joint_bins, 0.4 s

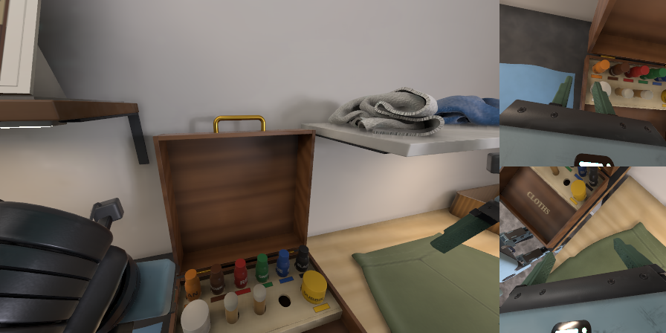R joints 58 87 15 129 123 -95 -13, 350 -336 179, 21 40 -89, 88 -47 -1, 110. L joints 146 34 -86 135 -96 94 -79, 426 107 122, 50 0 -86, 1 -100 1, 39. Torso joints 304. Base. Head -9 20. Camera 238 -14 395, 93 -14 -34, -15 -99 0

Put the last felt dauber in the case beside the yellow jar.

128 128 128 128 128 128 128 255 128 183 126 144 126 124 97 97 128 128 128 128 128 128
